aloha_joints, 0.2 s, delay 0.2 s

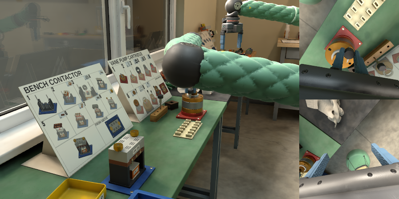R joints 117 48 -98 100 -70 98 -108, 756 -248 281, 0 1 -100, -32 -95 0, 110. L joints 107 47 -98 110 102 -90 -161, 724 183 132, 0 0 -100, 70 72 0, 24. Torso joints 463. Camera 51 1209 474, 63 -71 -30, -75 -66 -1
[1.864, 0.813, -1.716, 1.925, 1.775, -1.565, -2.815, 0.22, 2.048, 0.835, -1.711, 1.751, -1.221, 1.717, -1.891, 1.00, 0.463]

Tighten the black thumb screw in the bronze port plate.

[1.861, 0.812, -1.711, 1.923, 1.776, -1.570, -2.855, 0.32, 2.047, 0.835, -1.711, 1.751, -1.221, 1.717, -1.891, 1.00, 0.463]
